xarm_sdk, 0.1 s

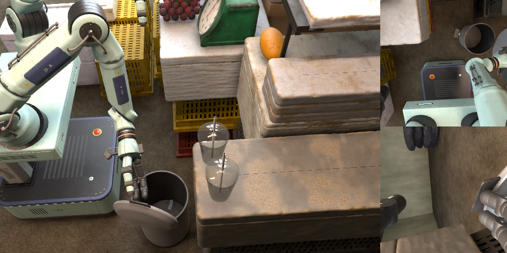R 458 -408 673, 15 -95 -28, 8 29 -95, 101, tips 0 -63 177, 15 59 178, -15 62 178. L 532 1 1097, 0 0 -100, 0 -100 0, 152, tips 0 92 177, 15 -91 178, -15 -91 178. Camera 632 -864 1649, 2 58 -81, 100 -6 -2
right.set_servo_cartesian([457.9, -408.4, 673.0, -106.4, 7.1, -172.9])
right.set_gripper_position(564)
right.move_thumb(0.0, -63.2, 177.0)
right.move_index(15.2, 59.1, 178.2)
right.move_middle(-15.2, 61.7, 177.8)
left.set_servo_cartesian([532.2, 0.7, 1097.4, 180.0, 0.0, 0.0])
left.set_gripper_position(850)
left.move_thumb(0.0, 92.0, 176.6)
left.move_index(15.2, -90.6, 178.0)
left.move_middle(-15.2, -90.6, 178.0)

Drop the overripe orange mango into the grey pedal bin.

right.set_servo_cartesian([462.1, -396.4, 689.9, -106.4, 7.1, -172.9])
right.set_gripper_position(570)
right.move_thumb(0.0, -62.5, 176.9)
right.move_index(15.2, 61.4, 178.4)
right.move_middle(-15.2, 62.1, 177.8)
left.set_servo_cartesian([532.1, 0.9, 1097.5, 180.0, 0.0, 0.0])
